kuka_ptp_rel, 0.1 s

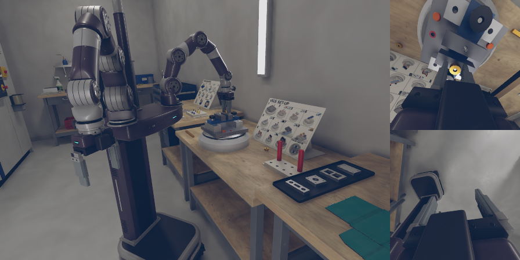R joints 54 13 26 103 0 38 -54, 269 -479 255, 0 0 -100, 0 -100 0, 94. L joints 54 17 30 100 0 33 -168, 276 485 216, 1 1 -100, -91 41 0, 34. Torso joints 730. Base. Camera 783 -824 537, -48 83 -30, 87 48 -6

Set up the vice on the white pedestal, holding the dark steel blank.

L: PTP_REL {A1 0.03, A2 -0.09, A3 -0.02, A4 0.06, A5 0.00, A6 0.04, A7 -0.03}
